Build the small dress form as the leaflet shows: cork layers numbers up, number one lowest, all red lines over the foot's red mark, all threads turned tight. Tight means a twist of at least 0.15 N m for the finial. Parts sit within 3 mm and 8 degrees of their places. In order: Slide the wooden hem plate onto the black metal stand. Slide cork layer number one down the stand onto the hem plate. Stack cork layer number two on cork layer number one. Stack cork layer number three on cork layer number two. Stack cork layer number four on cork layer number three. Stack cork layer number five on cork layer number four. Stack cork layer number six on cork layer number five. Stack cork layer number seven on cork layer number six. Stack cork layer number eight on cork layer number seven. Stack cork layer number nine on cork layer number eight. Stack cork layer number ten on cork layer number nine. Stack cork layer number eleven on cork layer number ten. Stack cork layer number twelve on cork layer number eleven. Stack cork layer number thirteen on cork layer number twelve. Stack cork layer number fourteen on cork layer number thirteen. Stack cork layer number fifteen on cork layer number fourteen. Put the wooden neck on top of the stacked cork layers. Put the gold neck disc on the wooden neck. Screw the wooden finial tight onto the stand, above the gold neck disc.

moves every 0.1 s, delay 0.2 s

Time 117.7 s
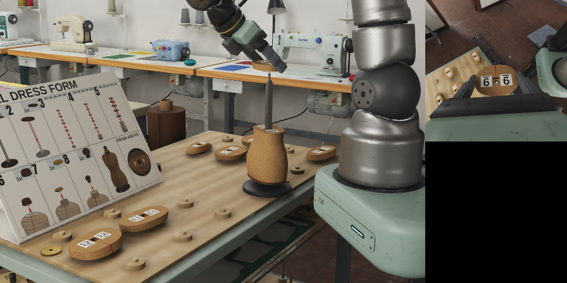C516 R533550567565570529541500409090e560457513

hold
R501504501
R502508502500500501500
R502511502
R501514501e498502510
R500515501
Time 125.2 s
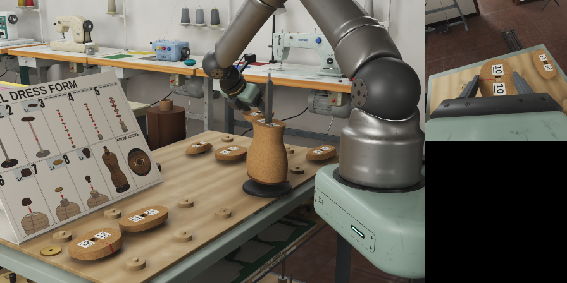C516 R533595647554570546564501423073e547496569

R503464458500525498500e499485486
R502464458500525499500e501486487
R502464457500526499500e501486487
R500465457499526499500
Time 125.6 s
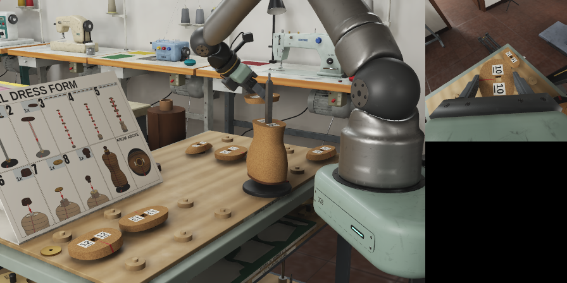C516 R534579629569569524533501406073e546488562

R500466457499526499500
R500466457499526498500
R500467457500526498500
R499468457500526499500
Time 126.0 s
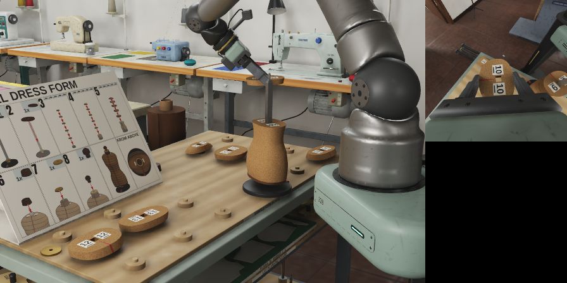C516 R535564610573568497495500400073e547481556

R499469456499527499500
R498471456499527499500
R497476457499528500500e513486484
R497481457500529501500e515486484
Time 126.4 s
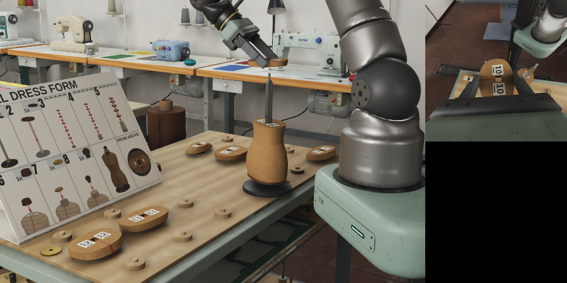C516 R534550591567567469457500410073e549475548

R497491462501530501500
R497501467501529501500
R497509475501525501500
R498513483502520502500
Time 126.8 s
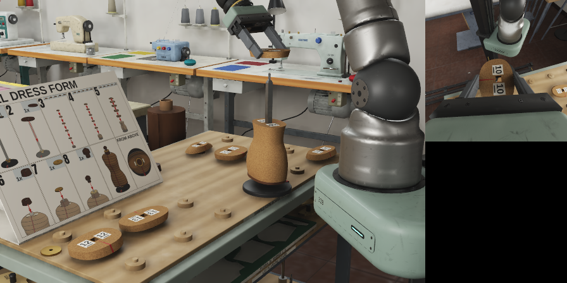C516 R533544573547568445424501435073e555468540

R498513490502513501500
R499509495501508501500
R499505498
hold
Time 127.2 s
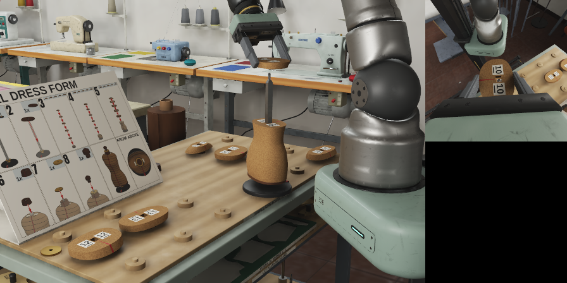C516 R533549566531570436410500457073e558466537

hold
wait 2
R501503499
R501507498501500499500
R501511498
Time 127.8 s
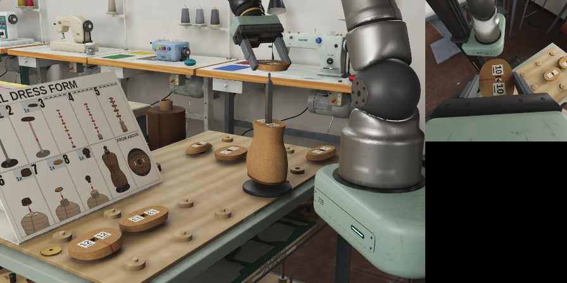C516 R533550566529571436409500459073e559466537

R501514499
R501514500
R500515500
R500517499
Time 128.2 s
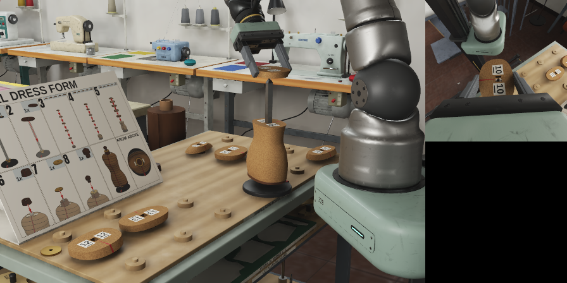C516 R533554565530571436409501459073e558466538

R500520500
R500527501
R500533500e497511518
R500533500
